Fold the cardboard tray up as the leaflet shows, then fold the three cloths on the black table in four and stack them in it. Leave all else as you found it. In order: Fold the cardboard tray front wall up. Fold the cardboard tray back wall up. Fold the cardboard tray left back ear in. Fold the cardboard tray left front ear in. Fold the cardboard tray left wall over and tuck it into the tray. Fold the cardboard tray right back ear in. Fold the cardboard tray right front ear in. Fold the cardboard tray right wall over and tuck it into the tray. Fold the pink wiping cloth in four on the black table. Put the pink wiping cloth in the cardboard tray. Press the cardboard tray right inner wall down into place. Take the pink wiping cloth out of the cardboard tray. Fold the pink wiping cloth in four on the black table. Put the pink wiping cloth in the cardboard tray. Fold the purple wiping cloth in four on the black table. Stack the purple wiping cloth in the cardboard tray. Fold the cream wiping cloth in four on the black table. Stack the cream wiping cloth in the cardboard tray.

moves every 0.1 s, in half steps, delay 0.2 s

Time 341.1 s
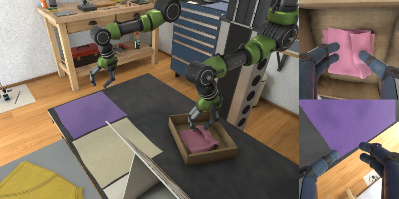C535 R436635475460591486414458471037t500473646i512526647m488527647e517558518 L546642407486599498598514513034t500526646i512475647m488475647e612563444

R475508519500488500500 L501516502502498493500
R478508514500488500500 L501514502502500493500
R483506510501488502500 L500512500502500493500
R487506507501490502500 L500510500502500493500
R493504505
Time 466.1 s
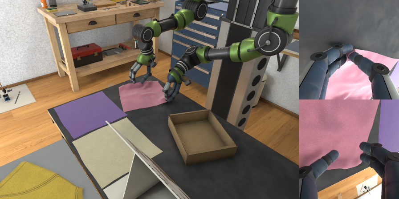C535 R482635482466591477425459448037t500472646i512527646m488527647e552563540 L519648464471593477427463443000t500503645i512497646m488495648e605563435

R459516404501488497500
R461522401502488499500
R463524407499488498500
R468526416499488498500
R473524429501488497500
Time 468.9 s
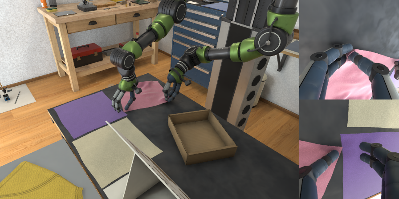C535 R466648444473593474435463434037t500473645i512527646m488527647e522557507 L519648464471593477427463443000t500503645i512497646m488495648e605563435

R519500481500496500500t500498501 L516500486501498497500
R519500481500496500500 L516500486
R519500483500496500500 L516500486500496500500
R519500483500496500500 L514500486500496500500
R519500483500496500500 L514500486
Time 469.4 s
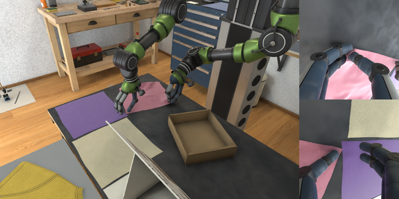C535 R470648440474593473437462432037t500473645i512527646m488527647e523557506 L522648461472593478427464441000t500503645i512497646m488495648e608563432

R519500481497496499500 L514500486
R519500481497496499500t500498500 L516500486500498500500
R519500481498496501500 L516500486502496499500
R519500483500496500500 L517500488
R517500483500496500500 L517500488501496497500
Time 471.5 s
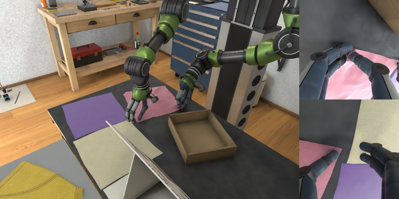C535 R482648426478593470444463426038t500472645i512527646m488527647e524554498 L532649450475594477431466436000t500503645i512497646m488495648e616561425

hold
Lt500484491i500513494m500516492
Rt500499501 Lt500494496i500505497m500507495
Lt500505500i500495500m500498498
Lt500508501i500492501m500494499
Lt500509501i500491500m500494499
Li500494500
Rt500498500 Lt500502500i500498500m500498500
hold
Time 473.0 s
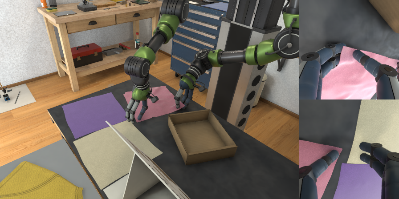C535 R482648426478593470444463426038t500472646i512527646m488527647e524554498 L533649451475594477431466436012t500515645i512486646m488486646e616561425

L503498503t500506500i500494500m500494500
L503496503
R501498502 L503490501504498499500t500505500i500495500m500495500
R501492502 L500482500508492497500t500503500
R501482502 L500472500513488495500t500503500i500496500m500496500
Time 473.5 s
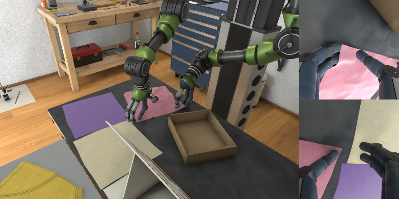C535 R482648426478593470444463426038t500472646i512527646m488527647e524554498 L533648451475594477431466436024t500521646i512480646m488480646e616561425

R500474500 L498462501515486495500t500502500
R501470502t500501500 L500458500514486493500t500503500i500496500m500496500
R501470502 L497460499514486493500
R501474504500502500500 L497468499514480497500
R503482508500508500500 L497478497515472501500
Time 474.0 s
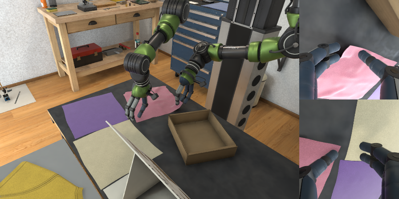C535 R482644426478593470444462426039t500471646i512527646m488527647e525555500 L533642451481597484436476427034t500526646i512475647m488475646e619561424

R504488518500514500500 L495486498515464505500
R504490530502518499500 L492490496515460507500
R505490545502518499500 L490492495514458510500
R507490557501518497500 L489492493514458510500
R509492567499518498500 L488492491514458510500
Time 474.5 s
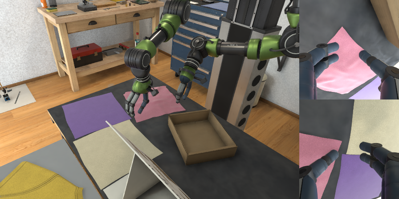C535 R482641429475593472438463431038t500472646i512527646m488527647e527557503 L531638450481598492455484412036t500527646i512474647m488474646e620561426

R510492575501518497500 L487492492515458507500
R511494583502518499500 L484492491515458507500
R512492587502516499500 L481492490515458507500
R513494591502516499500 L481494490514458510500
R514494593501518497500 L481494490514458510500
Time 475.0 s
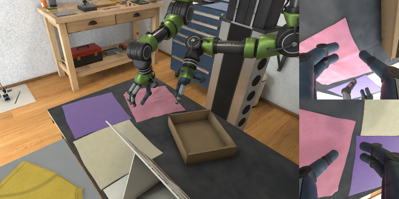C535 R484639444473593477429464439038t500472646i512527646m488527647e532561515 L528636448477597496485493401036t500527646i512474647m488474646e618561429

R513494595501518497500t500501500m500499500 L483494489513460508500
R513494595502518499500 L483496489515460507500
R514496593502518499500 L483496487515460507500
R513496589502518499500 L481498488516458509500
R512496583502518499500 L483496489514458510500
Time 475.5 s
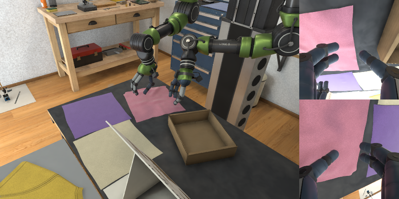C535 R486638465472594481421466449037t500472646i512527646m488526647e542563530 L524635445471596499516504401036t500527646i512474647m488474646e616562432

R512496576502518499500 L484498491514458510500
R513498566502518499500 L487498492513458508500
R512498557502518499500 L488498491515458507500
R510498545502516499500i500499500 L489498493515460505500
R508498533502516499500 L489500493511462502500
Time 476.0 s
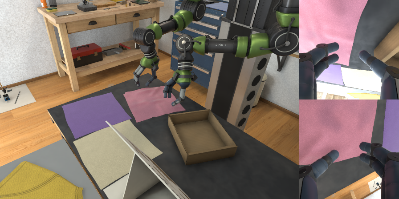C535 R489637482471595486414467460037t500473646i512527646m488526647e551563540 L520635443465594500545517412036t500527646i512474647m488474646e613563435

R505498520501514497500 L490500495510462499500
R506500511 L490502495509462495500
R505500507502504495500 L488500496509462495500
R506502504502502495500 L489502498509462495500
R503502503502500495500 L489502498509462495500
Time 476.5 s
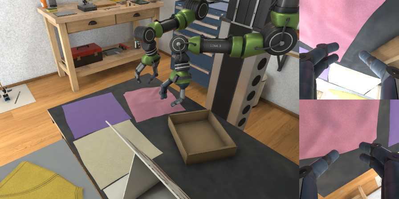C535 R490637487471595489410469468036t500473646i512526646m488526647e555562542 L517635441465594497568524431036t500527646i512474647m488474646e609563437

R504502501502500495500 L489504500509464495500
R504502501 L489504500509464495500
R504502501502500495500 L489506500511464494500
L487506500511462494500
R503504501501500496500 L487508500509462495500
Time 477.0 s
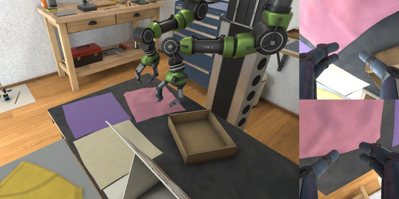C535 R491638488475596491409473468036t500473646i512526646m488526647e554563541 L515636441470595494586524454036t500527646i512474647m488474646e601564438

R503506501501500496500 L488506502509462495500
R503506503502500495500 L490508501509462495500
R505504502502500495500 L492506503507470495500
L496504501505482496500
hold
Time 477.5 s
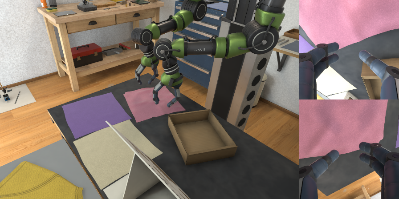C535 R491639488478597492408477467036t500473646i512526646m488526647e553563540 L512638441476597493596523482036t500527646i512474647m488474646e594563439

hold
hold
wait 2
R500502500 L499504503502488499500
R500504500501500497500 L492506503506474498500
R502506499501500496500 L491510503509464497500
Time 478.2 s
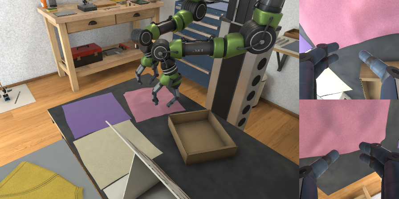C535 R491639488479598493408478467036t500473646i512526646m488526647e552563540 L511638441477597493597522488036t500527646i512474647m488474646e591563439

R503508501502500495500 L489510504509462495500
R503508501501500496500 L489512504509462495500
R503510501502500495500 L491512505509462495500
R503510501 L491512505509462495500
R502508499502500495500 L491512505509466497500
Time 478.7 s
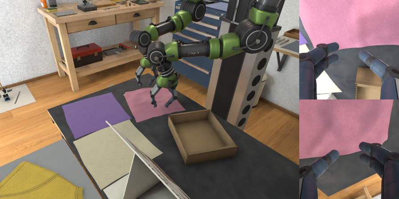C535 R491641488482598494408481467036t500473646i512526646m488526647e551563539 L509640442481598493597519511036t500527646i512474647m488474646e587562439

R503506501 L494508502508476497500
L499504503504488499500
hold
hold
hold
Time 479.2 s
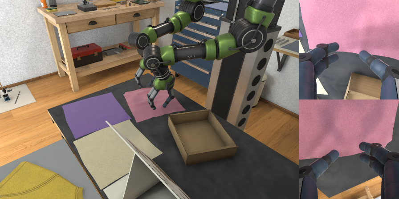C535 R491643488485599495407484467036t500473646i512526646m488526647e549563537 L507643442486599495593515533036t500527646i512474647m488474646e583562439

hold
R499508504501498497500 L504508501501500496500
R498518507502498493500 L505518502500498494500
R497524510503498490500 L506524504500496489500
R497524510503498490500 L506524504500496489500
R499520509503498490500 L503520503500498489500
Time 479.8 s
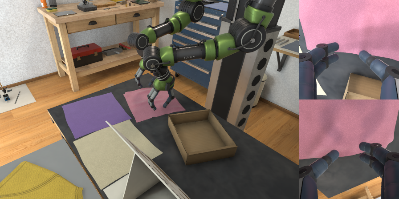C535 R491644489486599495407486466036t500473646i512526646m488526647e548563536 L508644443488599495593513534036t500527646i512474647m488474646e581561439

R498516507503498490500 L505518502500498489500
R501514504504498492500 L503514501501498491500
R501512502502498495500 L503512501
R502510499502500495500 L500508500501500496500
R502508499502500495500 L500506500501500496500
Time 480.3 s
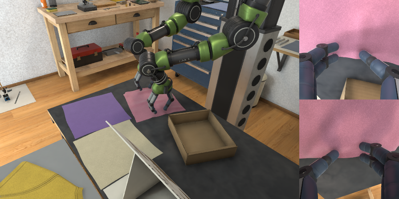C535 R491649491494600497407493465036t500473646i512526646m488526647e544564533 L509649443496600495593506536036t500527646i512474647m488474646e575560439

L502504499
hold
hold
hold
hold
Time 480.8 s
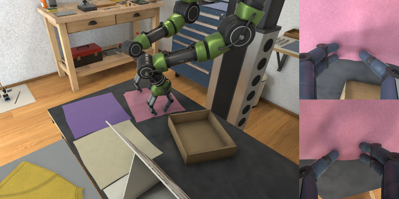C535 R491650490497600499407497464036t500473646i512526646m488526647e542563532 L509650443499600496593503536036t500527646i512474647m488474646e572559439

hold
hold
L502500499
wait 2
R503500501
R503502501 L502502499
R503504501 L502504499
R500504500 L502506499
R500504500
L502506499
Lt500501500
hold
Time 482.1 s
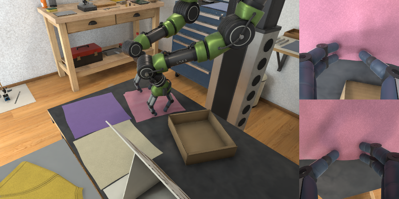C535 R491651490497600499407497464036t500473645i512526646m488526647e542563531 L509651443499600496593502536036t500527645i512474647m488474646e572559439

Rt500503499i500498499m500497499 L502504499t500497500i500502500m500502500
Rt500511497i500492498m500491498 Lt500490497i500508498m500508498
Rt500518494i500487496m500486496 Lt500483494i500513496m500513496
Rt500518494i500486497m500486496 Lt500482494i500514496m500514496
Rt500510497i500491498m500491498 L503502501t500490497i500509498m500509498
R503500501t500501501i500497500m500497500 L503502501t500512505i500492503m500492503
R503502501t500496504i500501502m500501502
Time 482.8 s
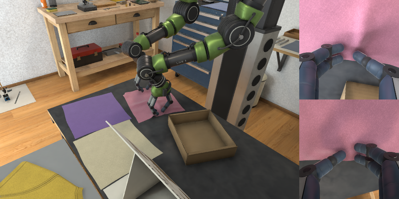C535 R491651490497600499407497464009t500488641i512515643m488514644e542564531 L509651443499600496593503536010t500512640i512485643m488485643e572559439

R503498501 L502498499i500489504
Lt500511504i500491503m500493502
Rt500501500i500499500m500499500 Lt500510503i500492502
Ri500498500m500498500 Lt500510503m500499501
Lt500510502i500494501
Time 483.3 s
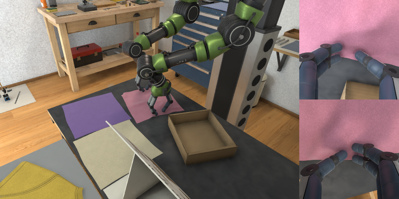C535 R491651491497600499407497464008t500488643i512513645m488512645e542563531 L508651443498600496593503536024t500519644i512480646m488477646e572559439

Rt500500501i500500501m500500501 Lm500501500
Rt500498501m500501501 Lt500509502
Ri500501501 Li500499500
Rt500498501
Ri500501501m500501501 Lt500506502i500502500
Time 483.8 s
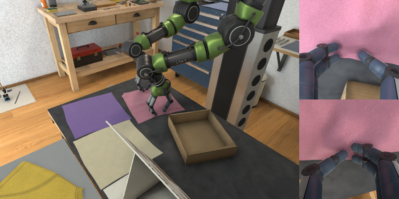C535 R491651491497600499407497464006t500489644i512512645m488511645e542563531 L508651443499600496593503536033t500525645i512474647m488476647e571559439

R502498499t500500501i500499500 Li500503500
R503494497t500503499i500498499m500498499 Lt500505502
R503490497t500502499i500498499m500498499 Lt500504502
R503490497t500500499i500500499m500499500
Rt500495501i500504501m500505501 Lt500504501i500501499
R502496499t500492502i500506501m500507501 Lt500503501
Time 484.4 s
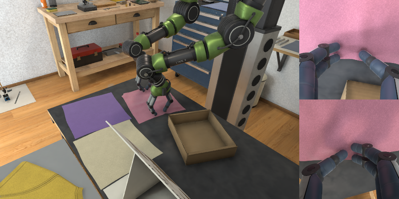C535 R491650490497600499407497464005t500489644i512511645m488511645e542563532 L508650443499600496593502536033t500526646i512476647m488476647e571559439

Rm500506501
hold
Rt500497500i500504500m500503500 Lt500503501
hold
Rt500496500i500504500m500504500 Lt500502501
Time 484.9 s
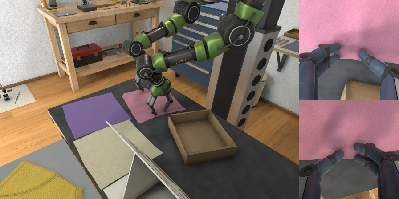C535 R491650490497600499407497464018t500482645i512517646m488517646e542563532 L508650443499600496593502536032t500526646i512477646m488476647e571559439

hold
Rt500496500i500503500m500504500
hold
Lt500502500
hold
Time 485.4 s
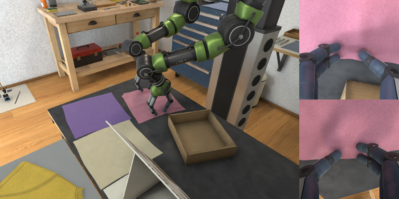C535 R491650490497600499407497464028t500477645i512521646m488522646e542563532 L508650443499600496593502536032t500526646i512477646m488476647e571559439

Lt500501500
L504506501
Lt500501501
R503502501
R503506501
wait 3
